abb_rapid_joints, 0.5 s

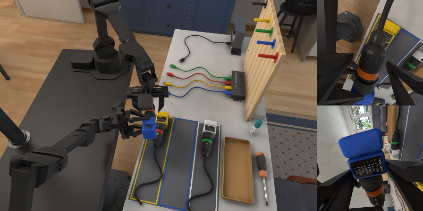R joints 84 50 77 -100 83 33, 318 53 157, 99 10 6, 7 -9 -99, 52. L joints 53 14 94 2 63 -34, 321 110 160, 6 -14 -99, 100 7 5, 66. Camera 399 -417 847, -5 63 -78, 100 8 0
T_ROB_R: MoveAbsJ [83.7,49.8,77.5,-99.9,82.8,32.8], vmax, fine, tool0;
T_ROB_R: g_MoveTo 52.4;
T_ROB_L: MoveAbsJ [53.2,13.8,94.5,2.3,63.2,-33.9], vmax, fine, tool0;
T_ROB_L: g_MoveTo 65.6;

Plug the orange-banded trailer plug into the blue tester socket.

T_ROB_R: MoveAbsJ [83.7,49.8,77.7,-99.9,82.8,33.0], vmax, fine, tool0;
T_ROB_R: g_MoveTo 42.2;
T_ROB_L: MoveAbsJ [53.1,13.4,94.0,2.3,64.4,-33.9], vmax, fine, tool0;
T_ROB_L: g_MoveTo 65.1;
